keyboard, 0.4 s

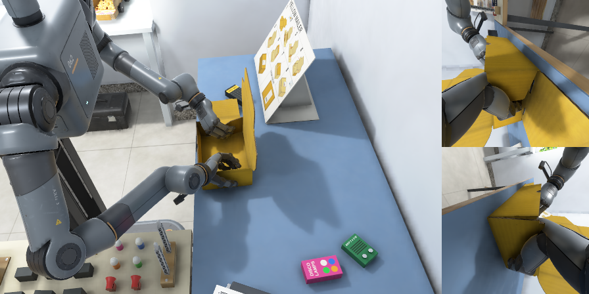R -36 904 726, 73 68 7, -9 -1 100, 33, tips 14 24 122, 26 73 124, 6 74 124, -15 72 121. L -49 910 932, 74 67 5, -7 1 100, 0, tips 17 -40 122, 24 -54 124, 6 -52 125, -13 -50 120. Base. Camera 932, -6 72 69, 100 8 0

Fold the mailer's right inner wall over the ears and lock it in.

R> r13 s1 j1 x16 thumb 0 3 -2 index 0 -3 -1 middle 0 -1 0
